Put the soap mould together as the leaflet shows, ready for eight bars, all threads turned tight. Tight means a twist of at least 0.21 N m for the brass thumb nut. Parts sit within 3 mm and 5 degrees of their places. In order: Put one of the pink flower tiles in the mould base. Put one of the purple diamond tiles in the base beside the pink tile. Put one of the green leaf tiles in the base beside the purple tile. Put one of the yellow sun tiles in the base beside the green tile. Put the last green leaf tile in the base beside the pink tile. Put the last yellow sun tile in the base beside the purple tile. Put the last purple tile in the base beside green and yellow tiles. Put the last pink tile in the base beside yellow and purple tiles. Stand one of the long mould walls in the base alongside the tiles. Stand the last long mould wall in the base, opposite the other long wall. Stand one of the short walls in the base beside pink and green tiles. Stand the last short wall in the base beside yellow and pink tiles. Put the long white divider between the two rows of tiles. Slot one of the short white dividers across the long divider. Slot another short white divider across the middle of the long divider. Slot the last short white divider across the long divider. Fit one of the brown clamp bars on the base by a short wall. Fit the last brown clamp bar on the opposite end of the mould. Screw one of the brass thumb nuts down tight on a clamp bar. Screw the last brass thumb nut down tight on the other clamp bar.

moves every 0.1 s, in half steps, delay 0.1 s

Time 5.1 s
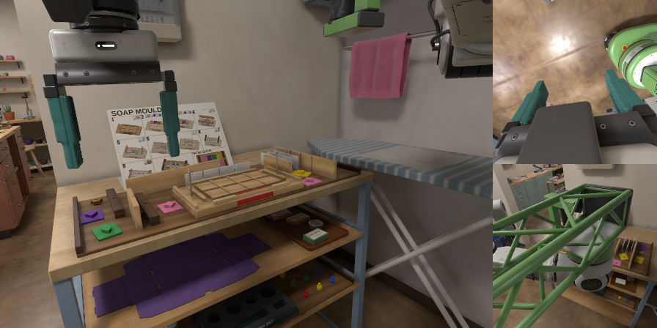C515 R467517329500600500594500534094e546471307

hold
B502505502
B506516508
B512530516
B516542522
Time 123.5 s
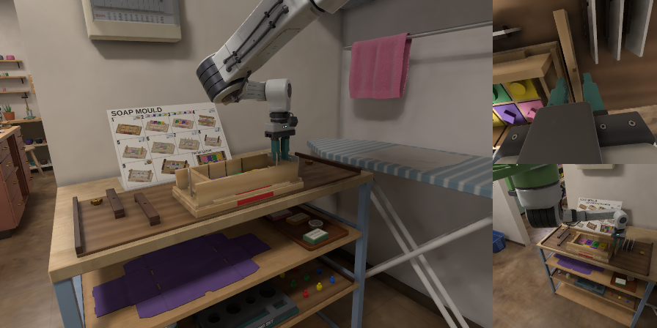C515 R527564493500600500584500554027e488494420

R500514500
R500504500
hold
hold
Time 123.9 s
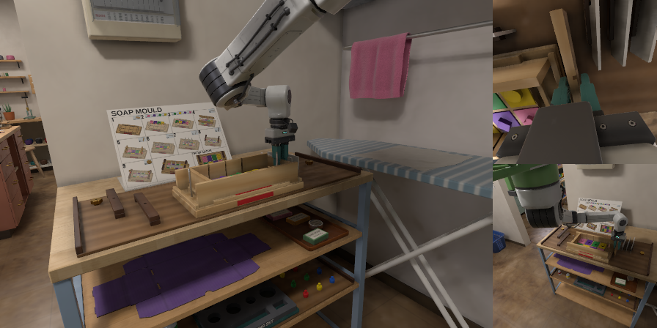C515 R527567493500600500584500554012e489495420

hold
hold
hold
R500478500
R500454500
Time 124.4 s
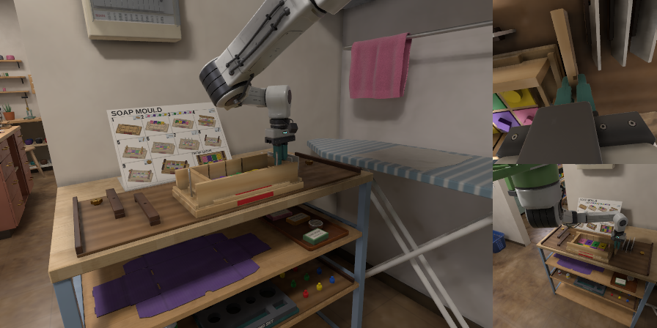C515 R527566493500600500584500554011e489495420

R500432500e481468507
R499424498500502500500
R498420496500514500500
R496420495500530500500
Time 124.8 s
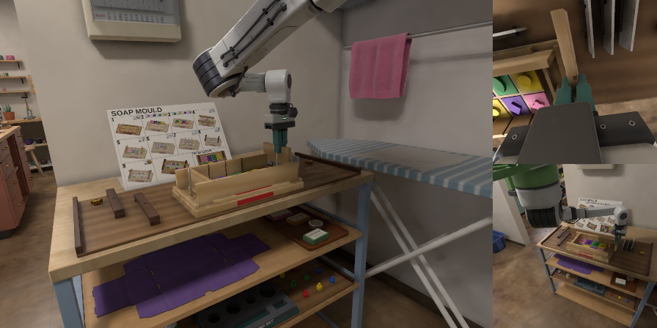C515 R527551493500600500586500551011e485488421

R495422494498550501500
R491428489498570501500e475448503
R489442485500588500500e472448497
R486454484500600500500e474456492
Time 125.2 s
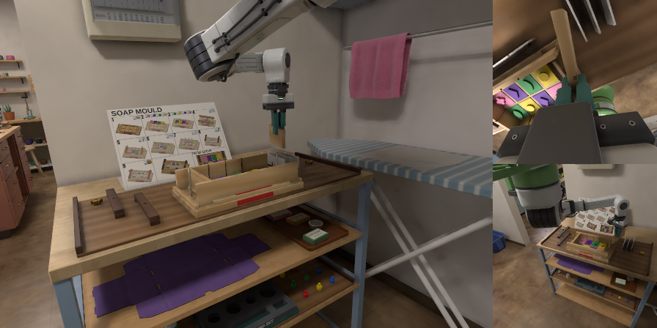C515 R525536491500600500600500506011e479478421

R486468484500604500500e478464490
R488478484500606500500e480468490
R485486483500608500500e481474487
R485490483500608500500e483476486
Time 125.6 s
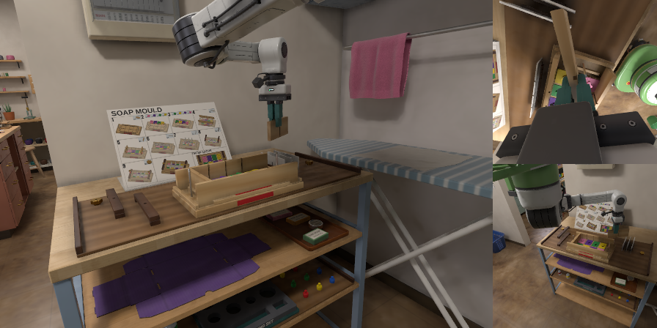C515 R522531487500600500576500435011e475472419

R485494483500606500500e485478487
R486498484500606500500e487484486
R485502483506608499500e481490473
R484504479513608499500e474494457
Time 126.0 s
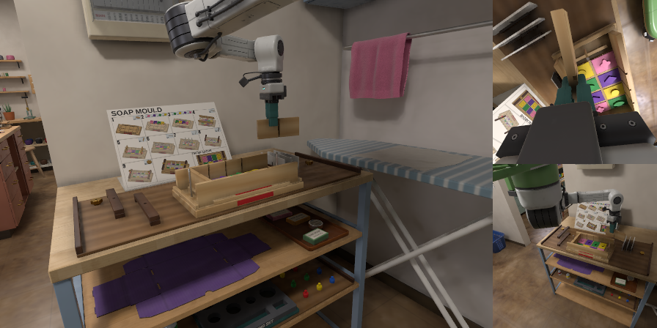C515 R519531484501600502509501400011e471468415

R483506477515606495500e472500449
R484510479514604491500e477508449
R484518483512596488500e479512450
R483524486509584487500e488520459
